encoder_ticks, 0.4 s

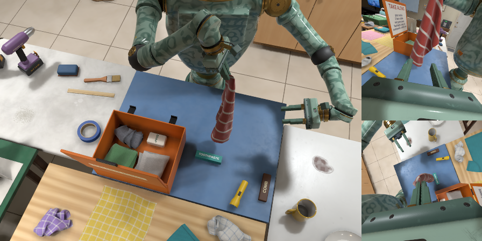R joints 93 5 -47 94 136 -139 69, 426 43 507, 15 39 -91, 93 -37 -1, 2. L joints 30 49 -13 80 164 -114 -44, 445 290 288, -3 -97 -24, -100 3 -1, 45. Torso joints 409. Base. Camera 1068 -60 1368, -47 -4 -88, -5 100 -2
3102,2110,1508,3112,3601,464,2833,2,2385,2600,1904,2953,3913,749,1546,45,409,0,0,2048

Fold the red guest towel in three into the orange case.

3102,2110,1508,3112,3601,463,2832,0,2385,2600,1904,2953,3913,749,1546,45,409,0,0,2048
